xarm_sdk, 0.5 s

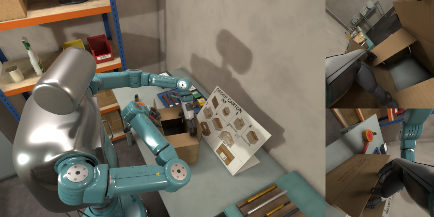R 376 69 1073, 60 -15 -79, 14 99 -8, 40, tips 15 19 124, 21 74 125, 4 74 125. L 533 94 966, -7 1 -100, -7 100 2, 96, tips 16 30 113, 21 -122 113, 3 -123 114. Base. Camera 222 -570 1795, 19 69 -70, 96 -29 -2
right.set_servo_cartesian([375.8, 69.2, 1073.0, -174.1, 37.6, 175.6])
right.set_gripper_position(354)
right.move_thumb(14.9, 19.3, 124.3)
right.move_index(20.8, 74.1, 125.0)
right.move_middle(4.1, 74.3, 125.4)
left.set_servo_cartesian([532.9, 94.0, 966.3, 178.8, -4.0, -175.8])
left.set_gripper_position(850)
left.move_thumb(16.0, 29.7, 113.3)
left.move_index(21.2, -121.8, 113.5)
left.move_middle(3.5, -123.2, 114.2)
base.move(0.0, 0.0, 0.0)

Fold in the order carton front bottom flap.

right.set_servo_cartesian([413.1, 65.8, 1058.9, -174.5, 36.6, 175.1])
right.set_gripper_position(355)
right.move_thumb(15.1, 19.8, 124.3)
right.move_index(20.7, 73.9, 125.1)
right.move_middle(4.1, 74.1, 125.4)
left.set_servo_cartesian([532.6, 94.6, 964.6, 179.0, -4.3, -175.8])
left.move_thumb(15.5, 28.6, 113.7)
left.move_index(21.1, -121.4, 114.1)
left.move_middle(3.9, -122.1, 114.8)
